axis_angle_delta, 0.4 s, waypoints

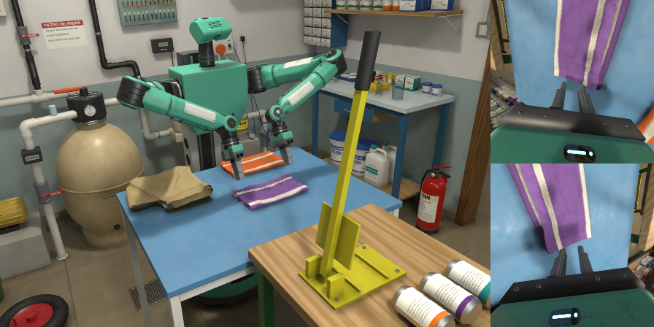R 540 -104 917, 46 0 -89, 89 0 46, 23. L 532 129 917, 47 1 -88, -88 0 -47, 24. Base. Camera 1776 -706 1586, -81 41 -41, 47 88 -5

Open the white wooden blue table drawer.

right position: 3.4 1.4 0.0; rotation: 0.01 1.00 0.00 17.7; gripper: 1.9
left position: 3.6 -1.4 0.0; rotation: -0.01 1.00 0.00 17.6; gripper: 1.8
base: 0.0 0.0 0.0
